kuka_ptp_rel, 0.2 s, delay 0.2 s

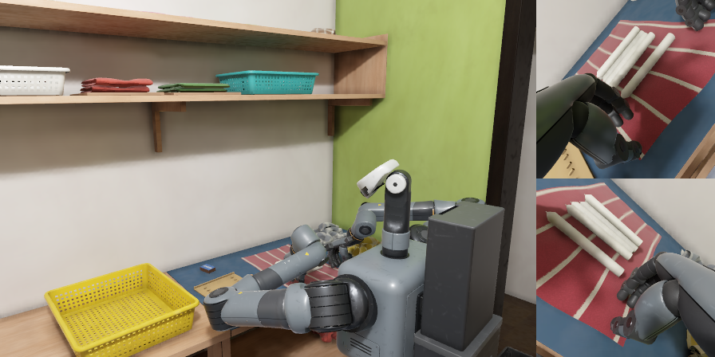R joints 120 123 -123 133 -108 53 -138, 441 -305 31, 1 0 -100, 100 -7 1, 24, tips 17 26 124, 25 67 125, 6 67 125, -14 68 121. L joints 66 33 -64 125 42 -89 69, 461 -97 37, 0 1 -100, -89 46 0, 31, tips 17 -23 123, 26 -71 124, 6 -71 124, -15 -71 121. Torso joints 464. Base. Camera -389 834 663, 72 -67 -20, -69 -73 -2

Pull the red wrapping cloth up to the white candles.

R: PTP_REL {A1 -0.16, A2 -0.11, A3 -0.12, A4 -0.03, A5 -0.20, A6 -0.23, A7 0.15}
R: GRIP(31.3)
R: SET_thumb({thumb_x 0.0, thumb_y -2.0, thumb_z 0.0})
R: SET_index({index_x 0.0, index_y 2.0, index_z 0.0})
R: SET_middle({middle_x 0.0, middle_y 2.0, middle_z 0.0})
R: SET_ring({ring_x 0.3, ring_y 2.3, ring_z 0.1})
L: PTP_REL {A1 -0.13, A2 -0.10, A3 -0.26, A4 -0.32, A5 -0.29, A6 0.32, A7 -0.08}
L: GRIP(30.9)
